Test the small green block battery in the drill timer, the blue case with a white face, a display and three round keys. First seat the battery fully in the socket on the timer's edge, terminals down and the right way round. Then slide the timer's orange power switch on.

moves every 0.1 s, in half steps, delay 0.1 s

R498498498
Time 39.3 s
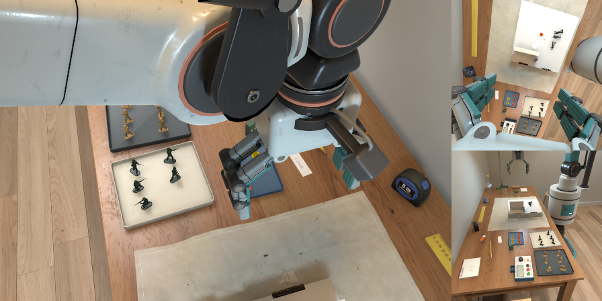C550 R514604325500600500404500473120e416498270

R497502508500504500500
R497510524500508500500
R495526552500516500500
R495544578500526500500
R493558596500532500500
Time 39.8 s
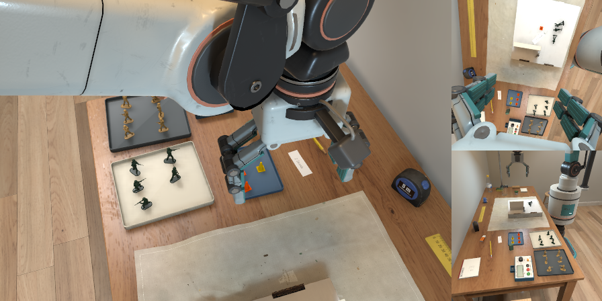C550 R513608333500600500402500482120e420498273

R492564602502534500500
R492566602502536500500
R494568602502536500500
R494568602502534500500
R492568602502534500500
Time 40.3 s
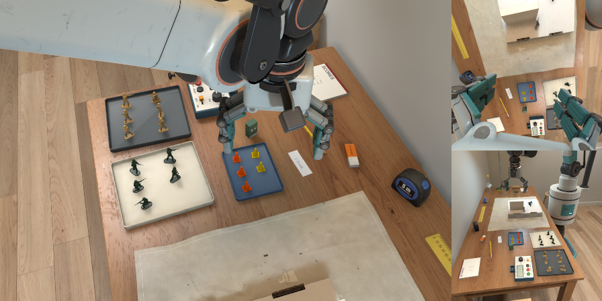C550 R511627362500600499401500516120e436504290

R492566602502534500500
R492566602502534500500
R494568602502534500500
R494568602502536498487
R494566602502536498500
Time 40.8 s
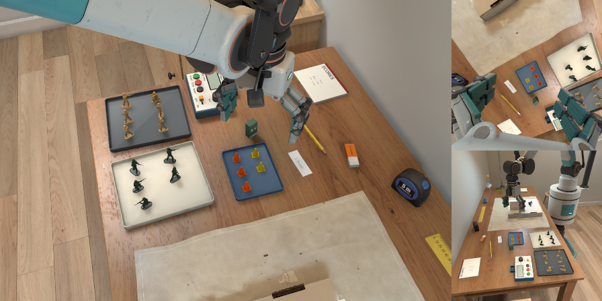C550 R510647391500600499412500548120e449517313

R492566602502534500462
R492566600502532500500
R495566594502532500477
R495560580502528500500
R495554564502522500500
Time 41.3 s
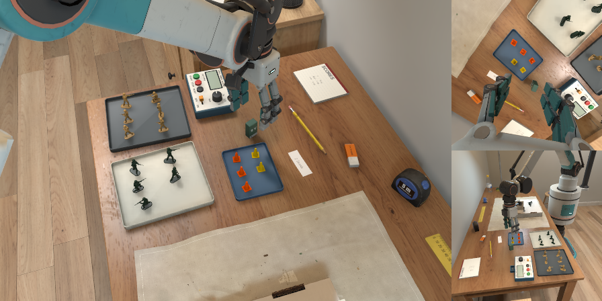C550 R508667418500600499432500573069e455537335

R496544542502514500500
R499534522502508500500
R499520510
R498510502
R498502498500500498500
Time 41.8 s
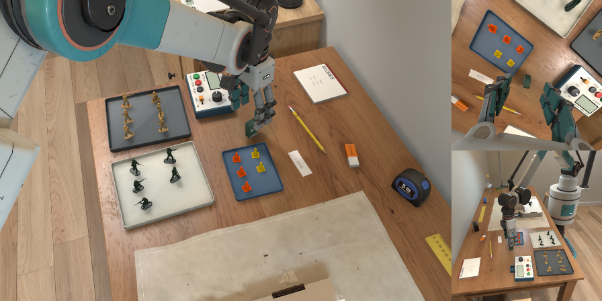C550 R508677427500600500440500580069e457550343

hold
R498496498500500500500
hold
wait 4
R499494496
hold
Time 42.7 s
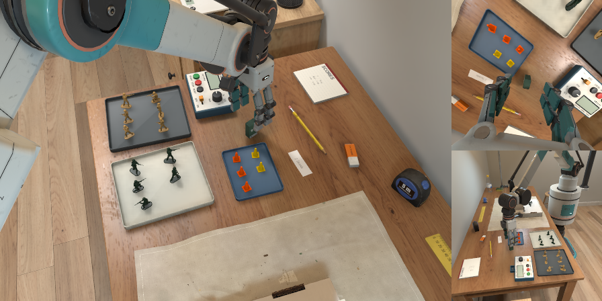C550 R507678427500600500440500580069e457550344

hold
hold
R498504500500500500492
R500514500500500500480
R500524500
R500528500500498500483
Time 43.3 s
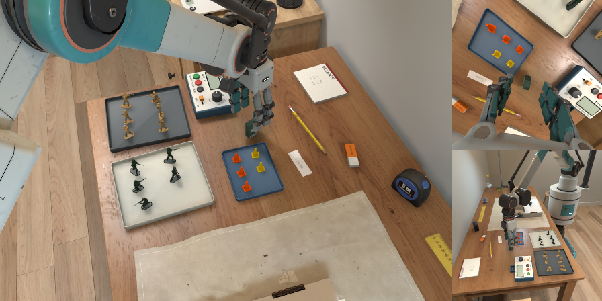C550 R508680427500600500440500580049e458552345

R500526500
R498522500500500500491
R498512498
R498504498502500500470
hold
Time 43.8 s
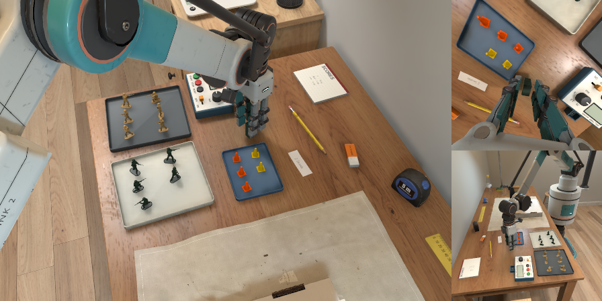C550 R508687428500600500439500579027e459556346

hold
hold
R500492498
R498476498
R498456498
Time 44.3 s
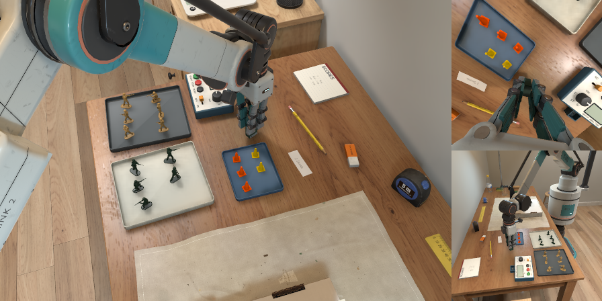C550 R508687428500600500439500579016e459556346

R498436502500506500500
R497426508500514500500
R491438519500532498500
R488458531500552498500
R486478540500564500500
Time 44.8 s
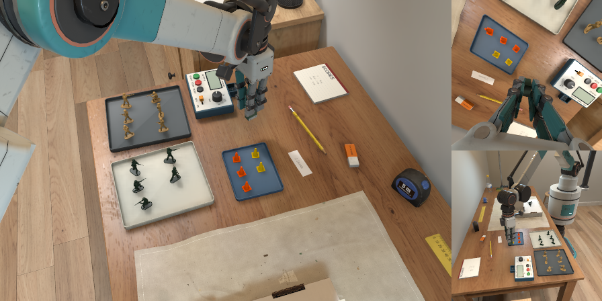C550 R507672430500600500450500587016e456548343

R488492545500570500500
R485498546502572500500
R483496546502572500500
R486496544500572500500
R486496544500574498500
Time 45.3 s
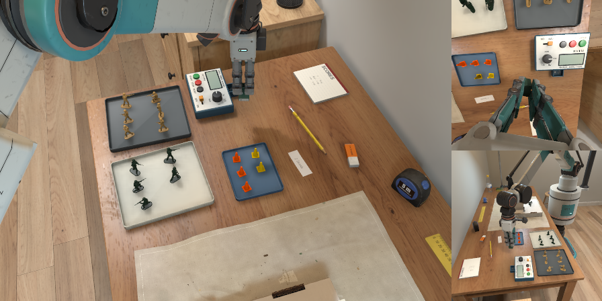C550 R503669444500600499520501598016e453556349

R485496546502574498500
R486496544502572500500
R486498544502572500500
R484498544502572498500
R484502542500568498500
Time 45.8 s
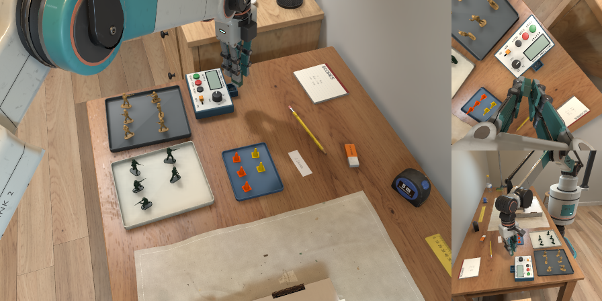C550 R500670456500600499574501568016e452564354

R487510537500560500500
R490522527502546500500
R494528515502530500500
R497524508502516500500
R498516502
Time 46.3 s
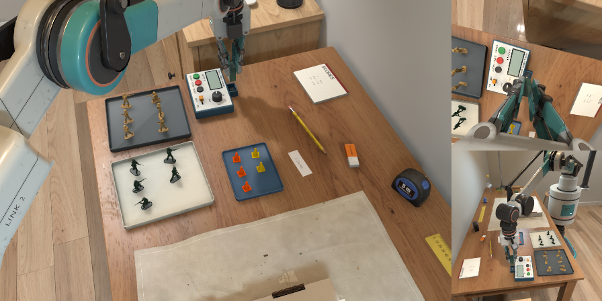C550 R497675465500600500597500524016e451577359

R498508498500502500500
hold
hold
hold
hold
R498500498
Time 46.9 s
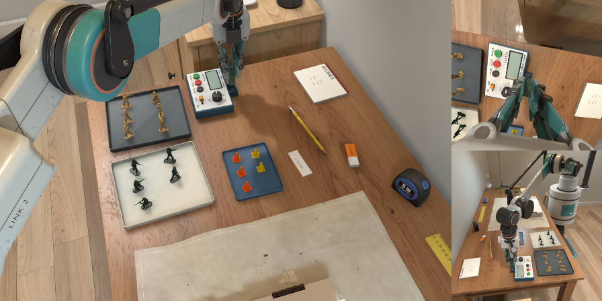C550 R497678466500600500598500521016e451579359

R500504500
R500508500
R500512500
R498512498
R498512498
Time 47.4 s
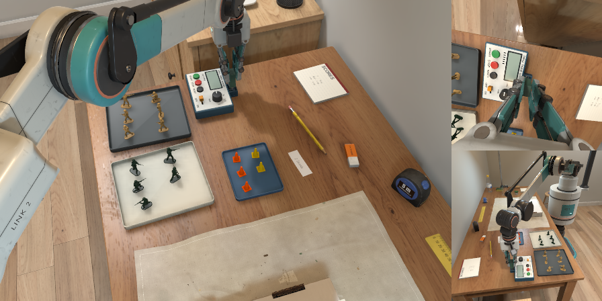C550 R497681466500600500598501521016e451582360

R498512498
R498512498
R498512498
R498516498
R498516498
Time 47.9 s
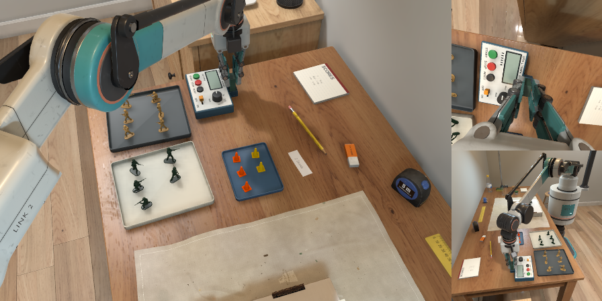C550 R497684466500600500598500521016e451585360

R498516498
R498518498
R498514498
hold
hold
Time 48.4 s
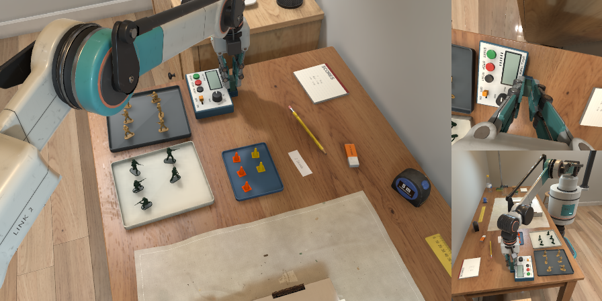C550 R497686466500600500598500521016e451586361

R498506498
R498500498500500500516
R498498498
hold
hold
R499492496
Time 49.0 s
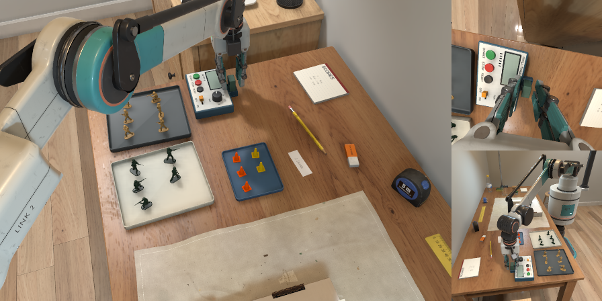C550 R497686466500600500598500521032e451586361

R501488496
R500482498
R498470498
R497460495
R493464493
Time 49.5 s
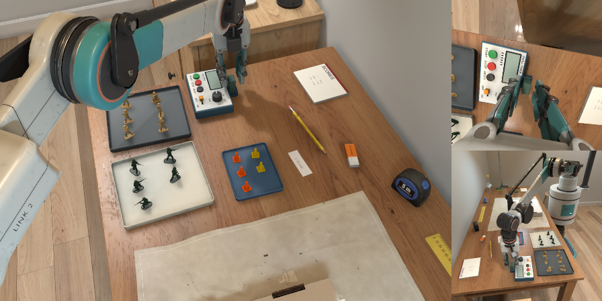C550 R497682466500600500598500521032e451581360

R486472486
R468484471
R450492455500500500490
R439496445
R435498442
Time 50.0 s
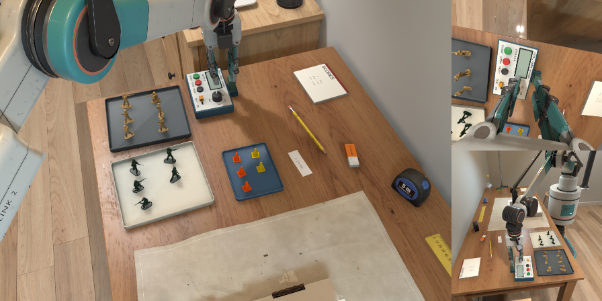C550 R490677460500600500598500521032e448568357

R446508450
R461514464
R478516481
R491512493
hold
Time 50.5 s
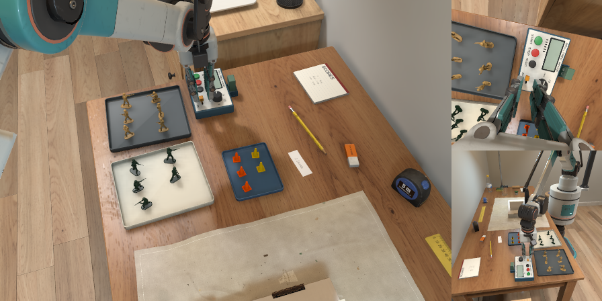C550 R478681449500600501598500521022e443557354

R498498498
hold
hold
hold
R498506498
R498514498
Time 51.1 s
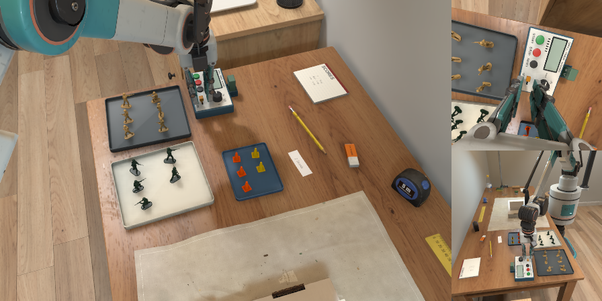C550 R478682449500600500598500521022e443557355

R498518498
R498516498
R500510498
R500502498
R498498498
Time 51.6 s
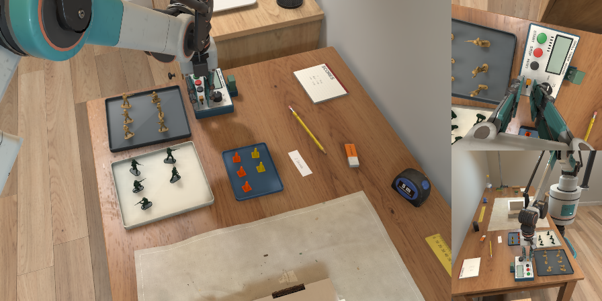C550 R478687449500600500598500521022e444561356

R498498498500500500478
hold
hold
hold
hold
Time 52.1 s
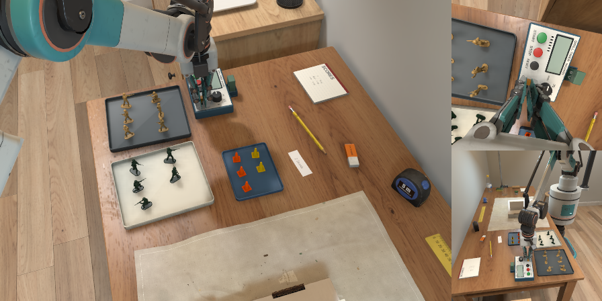C550 R478687449500600500598500521009e444561356

R499498496
R499500496
R501500492
R502500488
R502500486
R502500486
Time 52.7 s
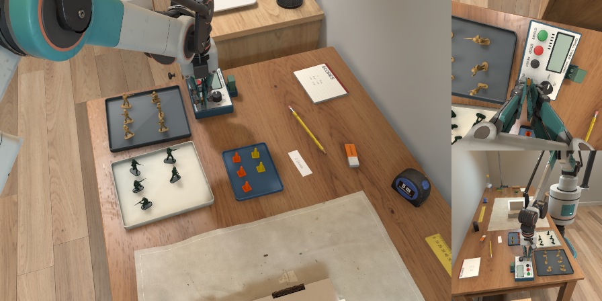C550 R478687448500600500598500521009e444560356

R502500486
R502500488
R499498492
R499496496
hold
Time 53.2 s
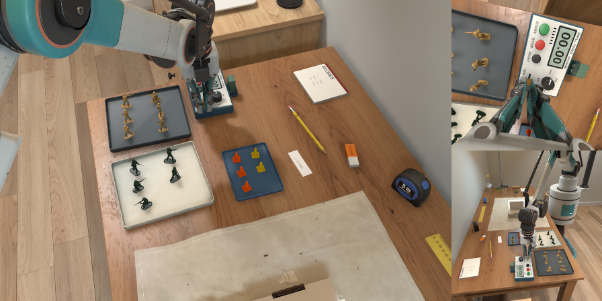C550 R479687445500600500598500521009e444558355

hold
R501496496500500500513
hold
hold
hold
R498492500
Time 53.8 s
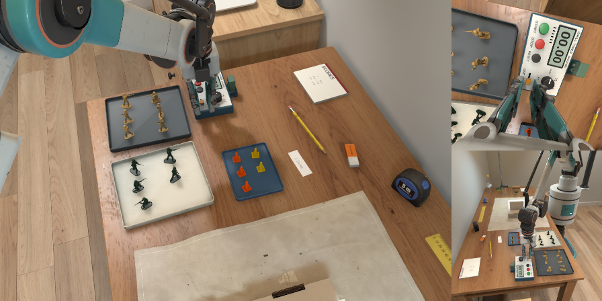C550 R479687445500600500598500521022e444558355

R498486500
R498468498
R499444496
R497422494500500500540
R496412487500500500540
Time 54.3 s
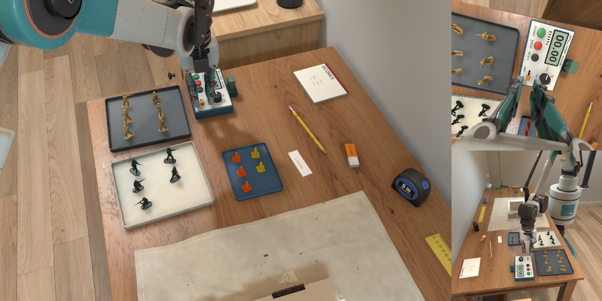C550 R479676445500600500598500521022e443551351

R491412475500500500540
R485418460500500500540
R484434457500500500540
R488460468500500500540
R492482483500500500540
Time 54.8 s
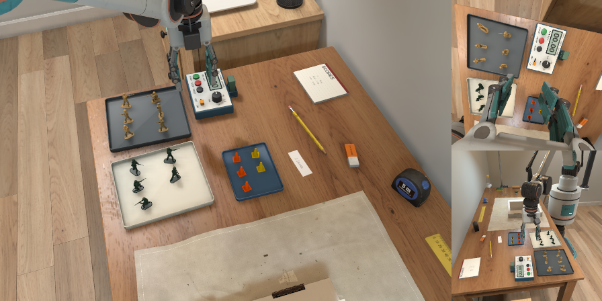C550 R476657436500600500598500521072e439535341

R497492494500500500540
R499496496500500500525
hold
hold
hold
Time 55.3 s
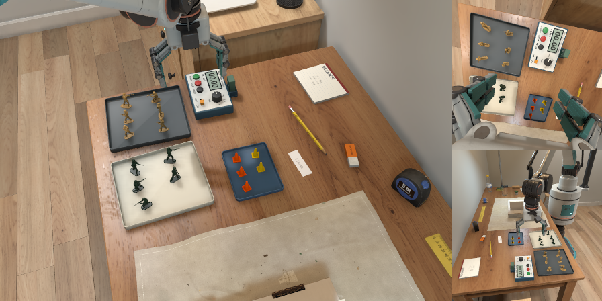C550 R475657436500600500598500521120e439535341

hold
hold
hold
hold
hold
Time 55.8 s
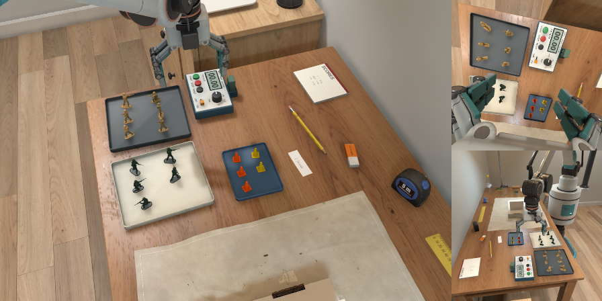C550 R475657436500600500598500521120e439535341

hold
hold
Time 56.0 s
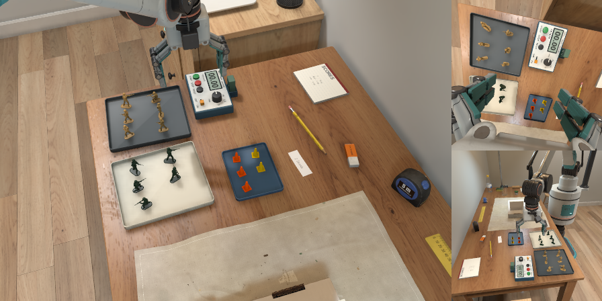C550 R475657436500600500598500521120e439535341

hold
hold
hold
hold
hold
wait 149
done
